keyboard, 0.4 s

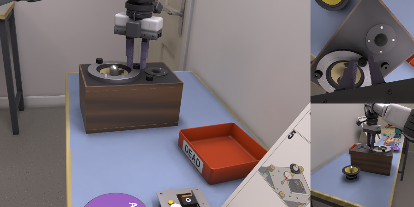R -26 278 797, 0 100 0, 95 0 -30, 25. Base. Camera 433, 4 44 90, 100 -8 0

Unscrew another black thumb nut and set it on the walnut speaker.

> r1 q2 x16
